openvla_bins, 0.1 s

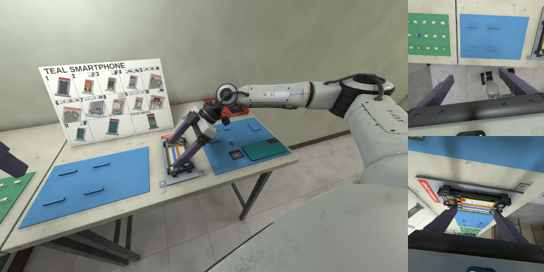R -104 55 483, -67 68 31, 31 63 -71, 103. L -385 78 210, 0 74 67, 88 -32 36, 128. Head -28 42. Camera 407, 0 -74 -67

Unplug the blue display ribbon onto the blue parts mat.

128 127 127 128 128 128 194 128 128 128 128 128 128 255 128 128
